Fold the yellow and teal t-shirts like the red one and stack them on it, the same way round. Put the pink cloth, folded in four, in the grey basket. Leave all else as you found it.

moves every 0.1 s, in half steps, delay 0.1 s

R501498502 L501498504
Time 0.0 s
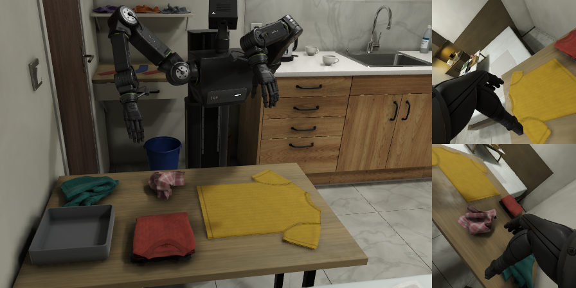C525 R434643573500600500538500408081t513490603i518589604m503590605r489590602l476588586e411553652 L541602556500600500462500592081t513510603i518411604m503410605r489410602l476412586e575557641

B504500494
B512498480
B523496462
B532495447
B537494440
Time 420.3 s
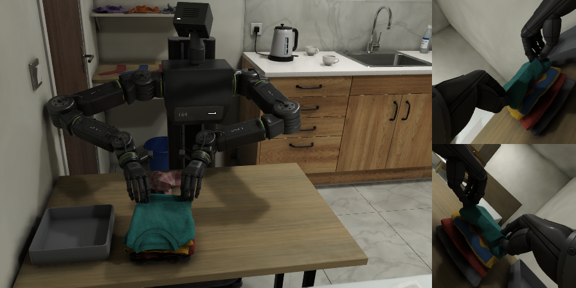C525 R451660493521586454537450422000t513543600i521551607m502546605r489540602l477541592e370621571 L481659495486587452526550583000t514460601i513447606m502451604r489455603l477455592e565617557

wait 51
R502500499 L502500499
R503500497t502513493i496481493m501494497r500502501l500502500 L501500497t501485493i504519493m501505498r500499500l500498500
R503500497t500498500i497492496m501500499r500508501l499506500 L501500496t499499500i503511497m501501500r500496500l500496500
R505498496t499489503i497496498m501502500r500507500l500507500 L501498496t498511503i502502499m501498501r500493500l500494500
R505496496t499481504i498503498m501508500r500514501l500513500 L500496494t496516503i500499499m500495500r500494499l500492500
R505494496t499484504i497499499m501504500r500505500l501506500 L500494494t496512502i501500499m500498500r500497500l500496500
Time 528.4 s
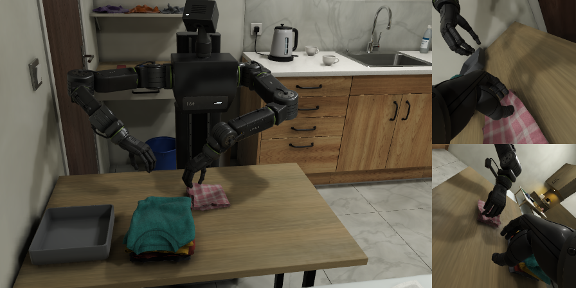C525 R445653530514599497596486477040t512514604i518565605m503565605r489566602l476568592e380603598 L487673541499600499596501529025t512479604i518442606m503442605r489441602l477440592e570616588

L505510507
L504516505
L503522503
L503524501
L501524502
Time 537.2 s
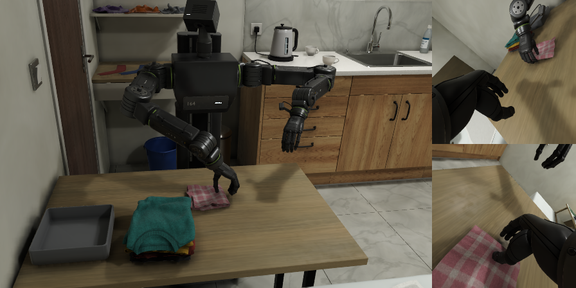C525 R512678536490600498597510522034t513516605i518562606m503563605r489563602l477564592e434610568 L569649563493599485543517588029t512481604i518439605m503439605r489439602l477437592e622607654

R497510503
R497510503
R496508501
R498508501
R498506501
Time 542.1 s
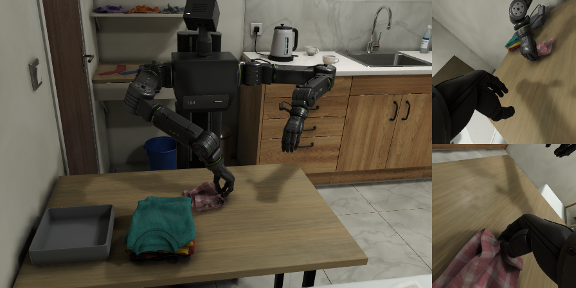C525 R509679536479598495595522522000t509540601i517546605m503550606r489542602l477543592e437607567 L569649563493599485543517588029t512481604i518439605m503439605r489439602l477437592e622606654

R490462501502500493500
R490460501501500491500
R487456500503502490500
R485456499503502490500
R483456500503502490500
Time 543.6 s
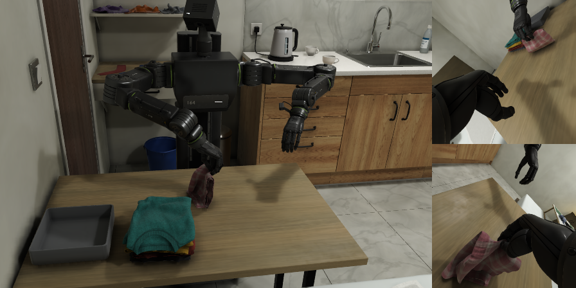C525 R500657535497600499599503517000t509540601i517546605m503550606r489542602l477543592e419600571 L569649563493599485543517588029t512481604i518439605m503439605r489439602l477437592e622606654

R468464499502508493500e465486514
R468464499502508493500e469486513
R468466499501508491500e469488513
R466466499501508491500
R466468499501508491500
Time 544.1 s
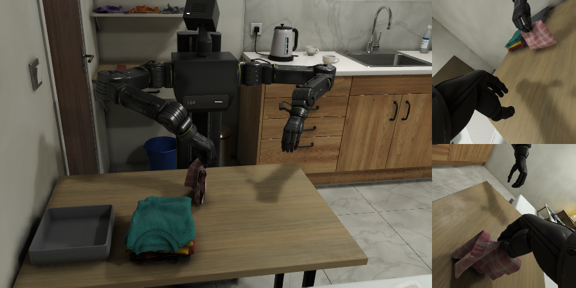C525 R494650534503600500599497511000t509540601i517546605m503550606r489542602l477543592e412597573 L569649563493599485543517588029t512481604i518439605m503439605r489439602l477437592e622606654

R464470500502508493500
R464472500500510494500
R464474500500512494500
R461476499500514494500
R461476499501516496500
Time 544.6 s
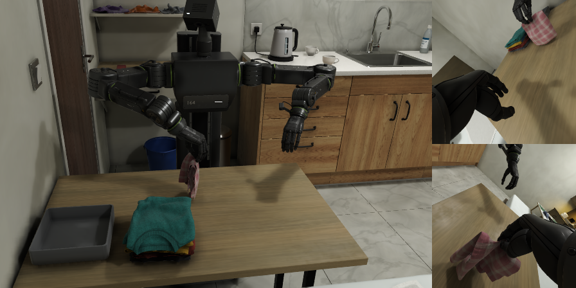C525 R488644534508600500600492504000t509540601i517546605m503550606r489542602l477543592e405596577 L569649563493599485543517588029t512481604i518439605m503439605r489439602l477437592e622606654

R460478499501516496500
R460478499501518496500
R458480500500516494500
R460480501500516494500t507521488
R462484501501514496500e470494523
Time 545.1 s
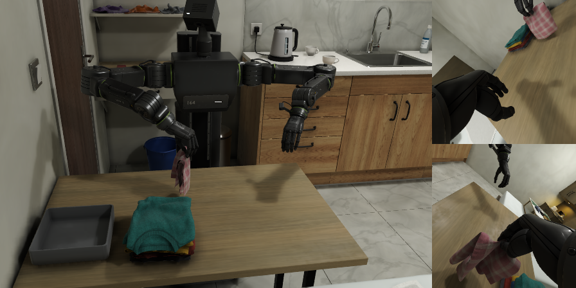C525 R480640533511599499599489493000t509540601i517546605m503550606r489542602l477543592e397595582 L569649563493599485543517588029t512481604i518439605m503439605r489439602l477437592e622606654

R466486501501514496500e474492522
R473488501
R479490501499508498500
R485494501
hold
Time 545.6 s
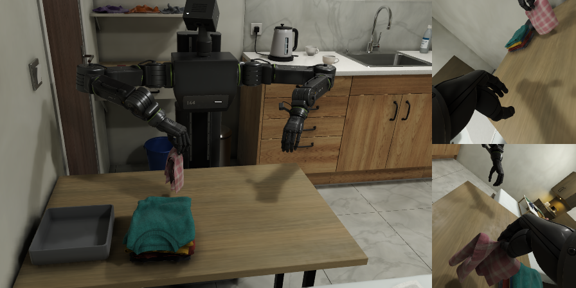C525 R474638533513599498598486486000t509540601i517547605m503550606r489542602l477543592e392595586 L569649563493599485543517588029t512481604i518439605m503439605r489439602l477437592e622606654

R496498501500502500500
hold
hold
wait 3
R494498502499502498500
R490498501499504498500
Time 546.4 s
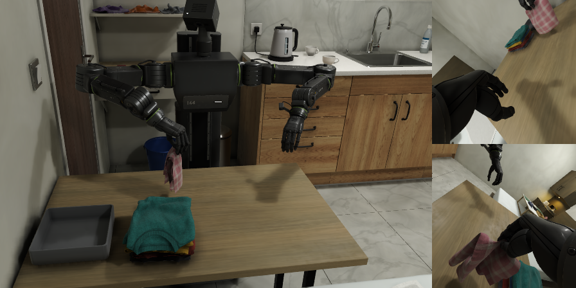C525 R474638533513599498598487484000t509540601i517547605m503550606r489542602l477543592e391594587 L569649563493599485543517588029t512481604i518439605m503439605r489439602l477437592e622606654

R479496501499508498500
R470492500499512498500
R458490500499518498500
R449488499499524498500
R438488498499530498500
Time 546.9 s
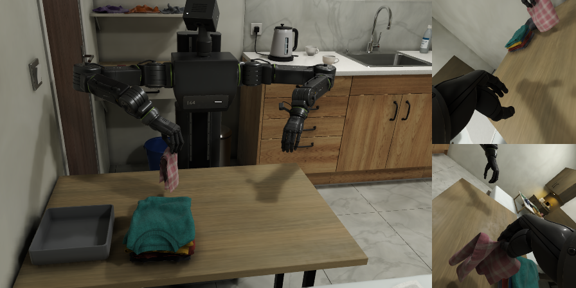C525 R469637533514599497596485477000t509540601i517547605m503550606r489542602l477543592e388595589 L569649563493599485543517588029t512481604i518439605m503439605r489439602l477437592e622606654

R429488497499532498500
R427486496499534498500
R425488497499534498500e460500550
R425488497499534498500
R425488497499534498500
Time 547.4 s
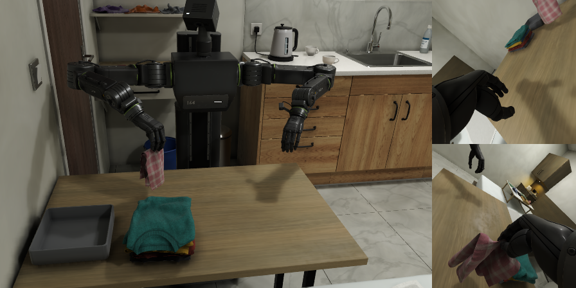C525 R455635532515599493589484457000t509540601i517547605m503550606r489542602l477543592e380596598 L569649563493599485543517588029t512481604i518439605m503439605r489439602l477437592e622606654

R425490497497534499500
R425490497497534499500
R425490498497534499500
R427490498500534500500
R427492498500536500500
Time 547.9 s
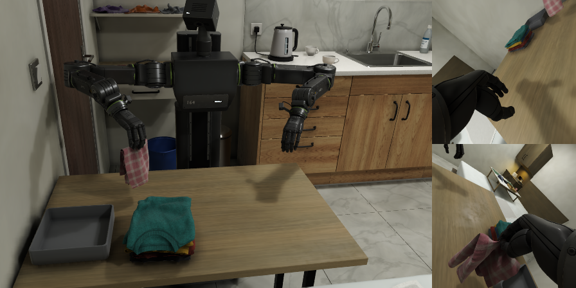C525 R441633531514598488576482438000t509540601i517547605m503550606r489542602l477543592e373597608 L569649563493599485543517588029t512481604i518439605m503439605r489439602l477437592e622606654

R427492498500536500500
R427492498498536501500
R427494498497534499500
R425494498497534499500
R425494498500534500500
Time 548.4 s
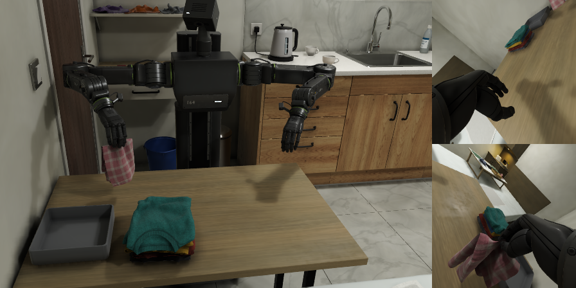C525 R426632530511598485560481422000t509540601i517547605m503550606r489542602l477543592e369601617 L569649563493599485543517588029t512481604i518439605m503439605r489439602l477437592e622606654

R425494498500534500500
R425494498498534501500
R423496499498536501500
R424496501497536499500
R426496500497534499500
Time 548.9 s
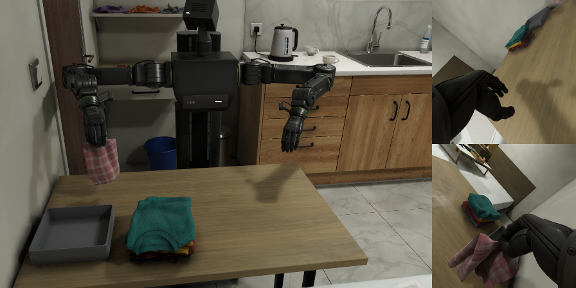C525 R411631529508598482540481410000t509540601i517547605m503550606r489542602l477543592e367604623 L569649563493599485543517588029t512481604i518439605m503439605r489439602l477437592e622606654

R430496501498530501500
R441496500498526501500
R451498500498522501500
R465498502498516501500
R475498502500510500500
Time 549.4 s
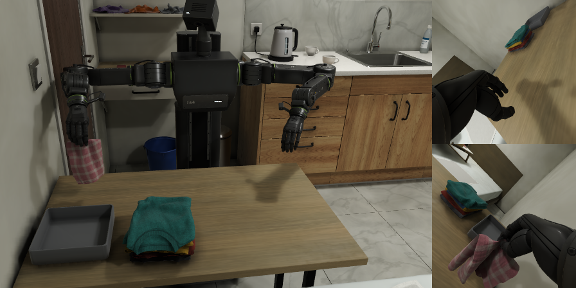C525 R399630529505598480522479405000t509540601i517547605m503550606r489542602l477543592e366606628 L569649563493599485543517588029t512481604i518439605m503439605r489439602l477437592e622606654

R486496503500506500500
hold
hold
hold
hold
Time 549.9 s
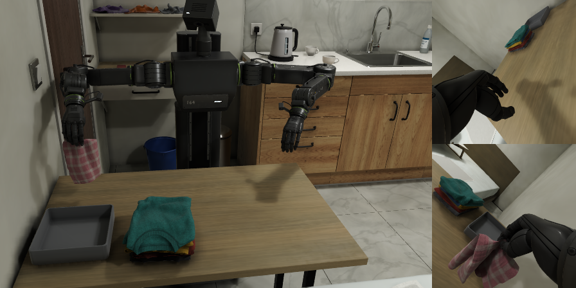C525 R397630529504598480519479404000t509540601i517547605m503550606r489542602l477543592e365606629 L569649563493599485543517588029t512481604i518439605m503439605r489439602l477437592e622606654

hold
hold
R503500501
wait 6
B501500500
B508500500
R501498502 B522501500
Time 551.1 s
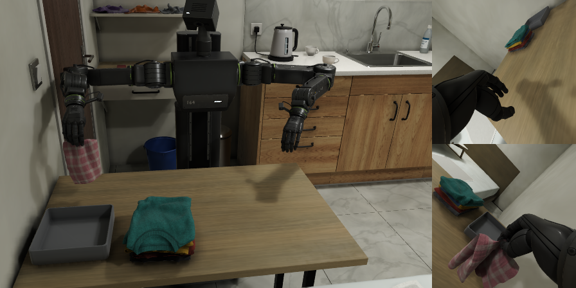C525 R397630529504598480519479404000t509540601i517547605m503550606r489542602l477543592e365606629 L569649563493599485543517588029t512481604i518439605m503439605r489439602l477437592e622606654

B536501500
B545501500
B546501500
B540501500
B528501500
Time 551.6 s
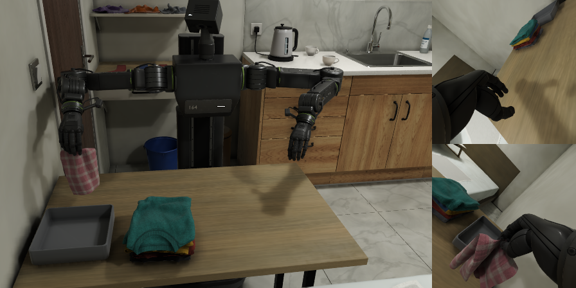C525 R400631510504598480519480404000t509540601i517547605m503550606r489542602l477543592e369606611 L572649544493599485543517589029t512481604i518439605m503439605r489439602l477437592e625606636

B513500500
hold
hold
hold
hold
